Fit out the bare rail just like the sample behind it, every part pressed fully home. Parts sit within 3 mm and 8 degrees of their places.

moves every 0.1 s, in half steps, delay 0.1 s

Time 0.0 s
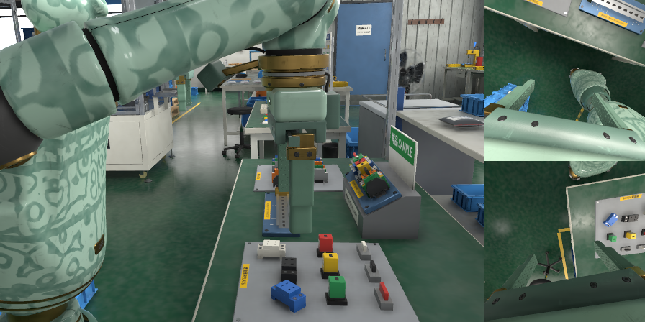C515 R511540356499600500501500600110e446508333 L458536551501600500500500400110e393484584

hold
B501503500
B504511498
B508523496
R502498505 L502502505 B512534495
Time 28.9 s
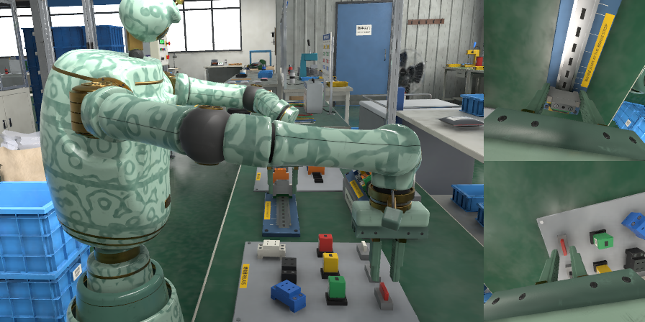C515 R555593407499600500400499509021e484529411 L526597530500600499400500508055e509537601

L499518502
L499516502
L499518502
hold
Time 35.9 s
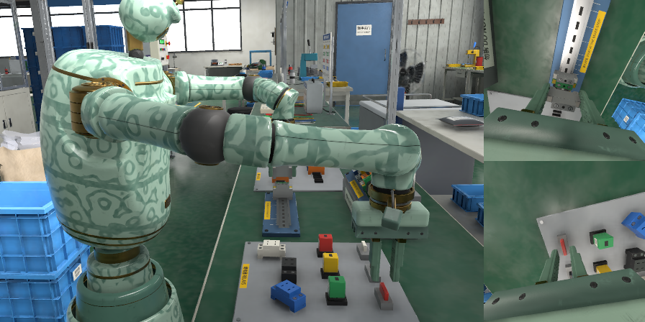C515 R556593407499600500400499509021e484529411 L526584531500600500400500508055e510528601

L498504478
L498502495
hold
hold
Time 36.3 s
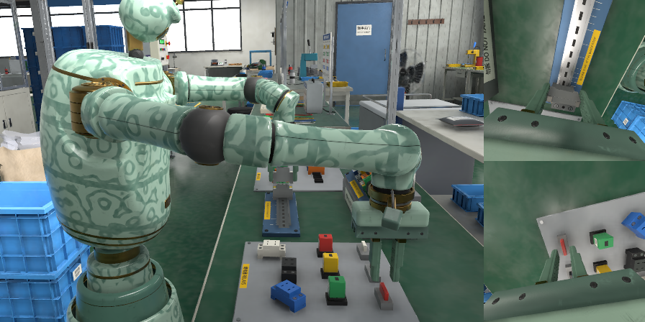C515 R556593407499600500400499509021e485529411 L525585526501600499400501508055e511529598

hold
hold
L499514502
L499530502
L499544502
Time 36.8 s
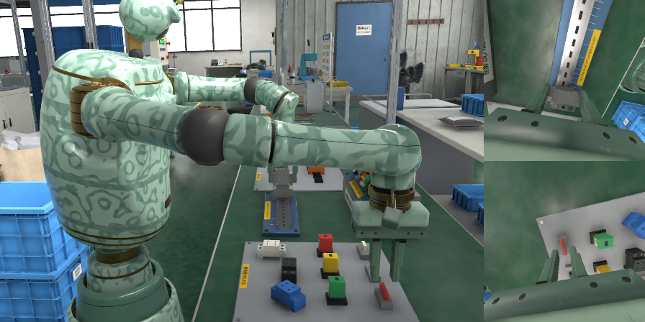C515 R555593407499600500400499509021e484529411 L525588526500600499400500508055e511531598

L499548502
L499542502
L499530502
L499520502
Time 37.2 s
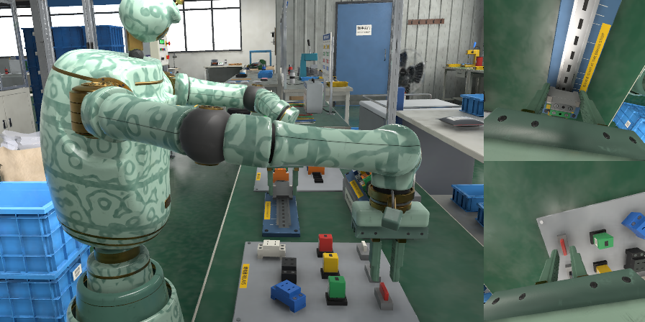C515 R556593407498600500400498508021e485529411 L525596527500600499400501508055e510537598

L499518502
L499516502
L497518501
hold
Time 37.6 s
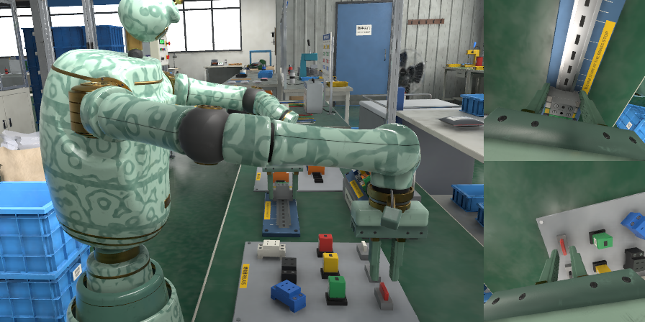C515 R555593407499600500400499509021e484529411 L525598527501600499400501508055e510538598

hold
hold
L498508499500500500515
L498500499
hold
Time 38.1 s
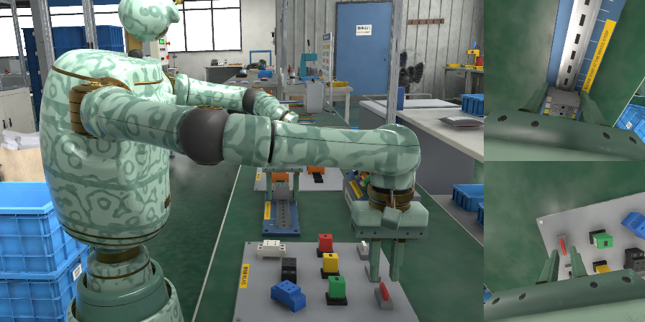C515 R556593407498600500400498509021e485529410 L525599527500600499400500508070e510538598

L499490502
L499496502
hold
hold
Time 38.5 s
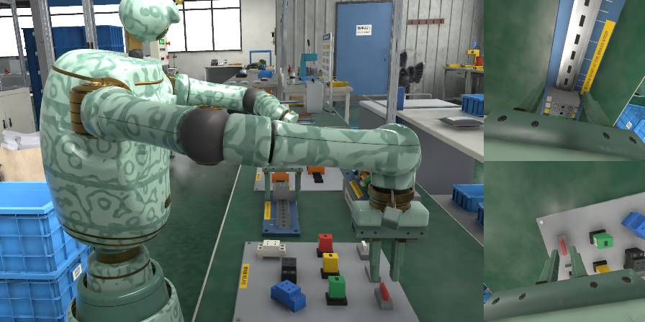C515 R556593407498600500400498509021e484529410 L526598527501600499400501508070e510538598

hold
L498476499
L500454504
L512436529
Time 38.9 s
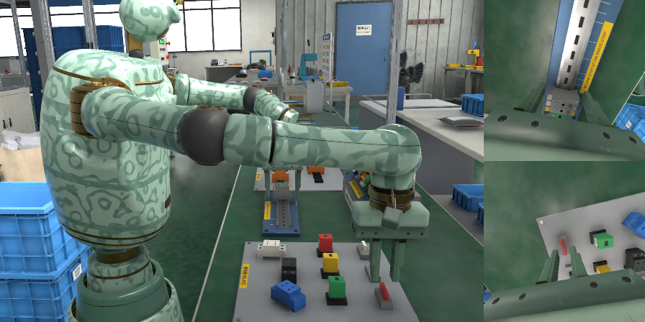C515 R556593407498600500400498509021e484529410 L525594527501600499400501508070e510535599

L525436559
L535454587
L541480602
L542498607e469512574
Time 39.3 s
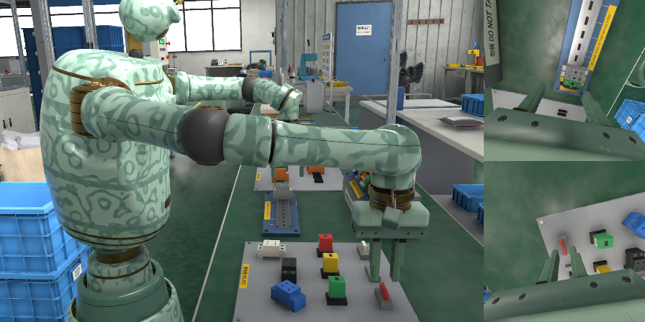C515 R556593407499600500400499508021e485529411 L532585543501600499400501508070e507529612

L544504608
L544506608
L545504606
L544506608
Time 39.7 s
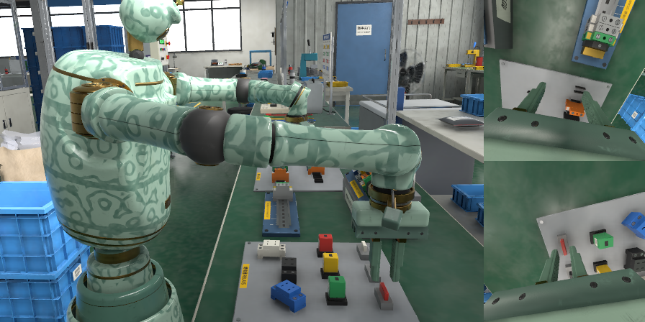C515 R555593407499600500400499509021e484529410 L543586567501600499400501508070e499532625

L544506608
L543506610
L544504608
L544504608
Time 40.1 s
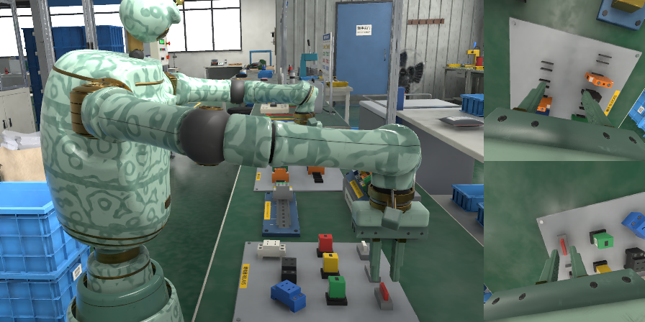C515 R556593407499600500400499509021e484529410 L551587587501600499400501508070e493533633

L545504606
L543504605
L542504603
L536504585
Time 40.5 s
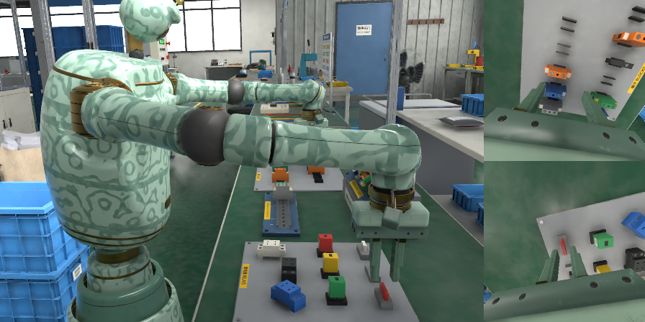C515 R556593407499600500400499509021e484529410 L561588609501600499400501508070e492534635

L526502562
L515500535
L508498515
L503498504
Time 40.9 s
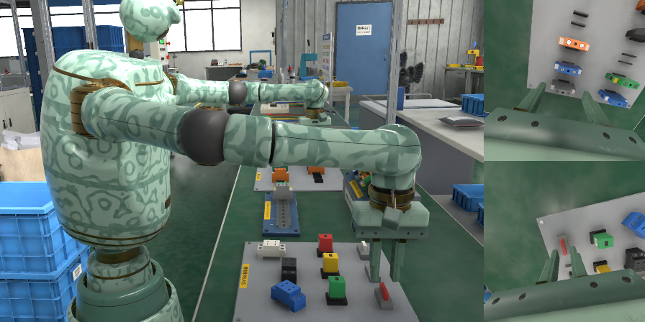C515 R556593407499600500400499509021e484529410 L564589618501600499400501508070e493535634

hold
hold
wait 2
L500514500
L500530500
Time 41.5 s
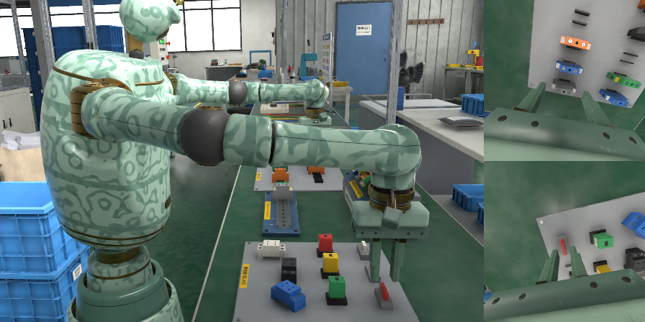C515 R555593407499600500400499509021e484529410 L565589618501600499400501508070e493535633

L498544499
L497548501
L497538501
L500524500
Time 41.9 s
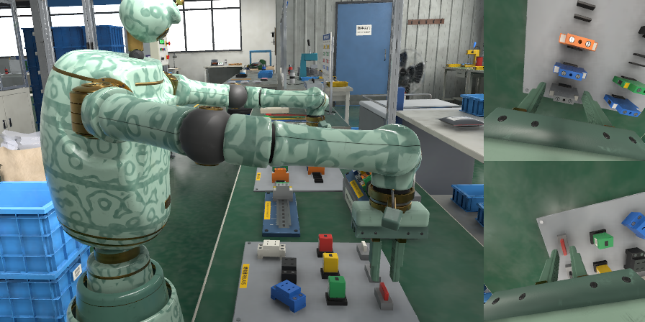C515 R556593407498600500400498508021e484529410 L565598618501600499400501508070e493539632

L500510500
hold
hold
L498498499500500500475
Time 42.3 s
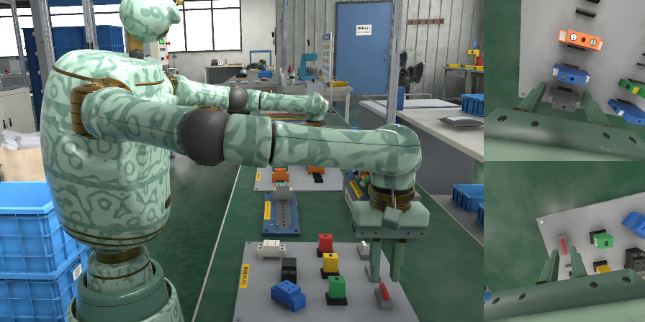C515 R556593407499600500400499509021e484529410 L565600618501600499400501508070e493540632

hold
hold
hold
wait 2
L499480502
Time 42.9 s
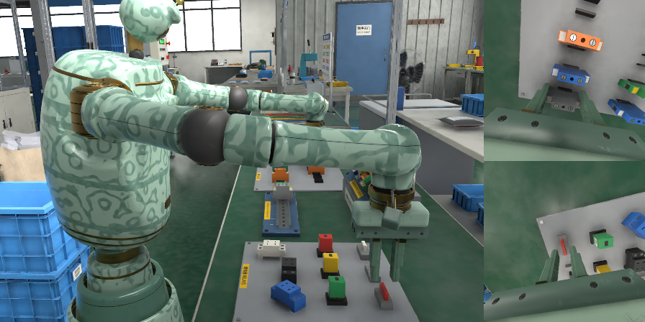C515 R556593407498600500400498509021e484529410 L565600618501600499400501508055e493540632

L497458496
L490434481
L481426460
L472442435
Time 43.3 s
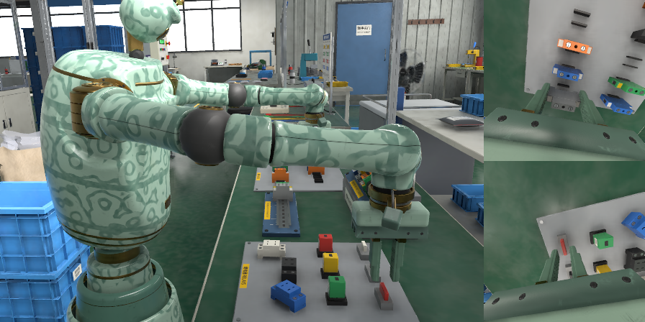C515 R556593407498600500400498509021e484529410 L563589614502600499400502508055e492535634

L463464412e501478503
L459484400
L457494399
L457498399
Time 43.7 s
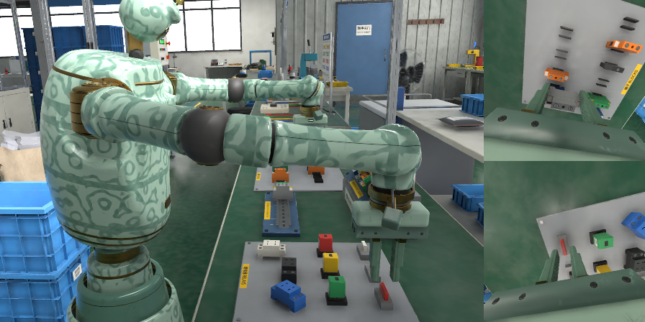C515 R555593407498600500400498509021e484529410 L554584593502600500400502508055e492532634

L458500397
L457498395
L455498398
L457498399
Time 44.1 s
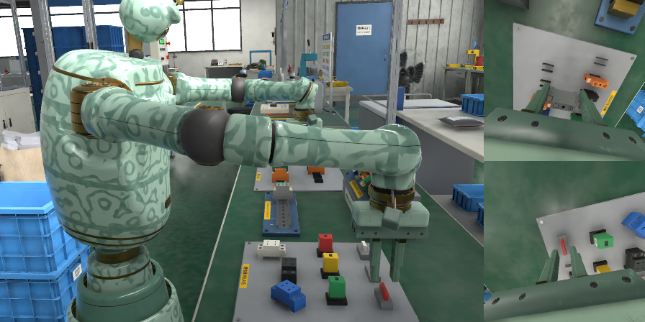C515 R556593407498600500400498509021e484529410 L546583574502600500400502508055e497531629

L459500400
L458498397
L459496400
L457496399
